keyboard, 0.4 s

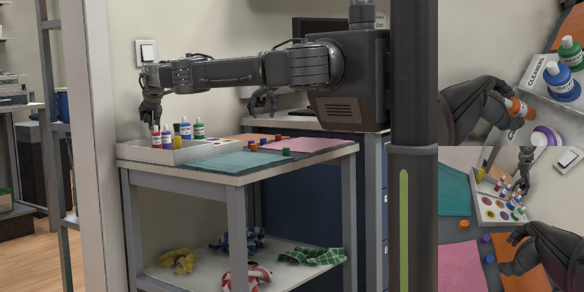R 135 192 1846, -1 100 0, -100 -1 7, 42, tips 13 12 105, 20 66 106, 5 67 105, -9 34 56, -18 33 50. L -213 216 1791, 0 100 0, 32 0 -95, 43, tips 13 -12 104, 20 -67 105, 5 -67 105, -9 -34 56, -18 -32 50. Base. Camera 1095, -1 15 99, 100 5 0

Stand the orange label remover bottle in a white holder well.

L> f3 x2 thumb 0 -2 0 index -1 2 0
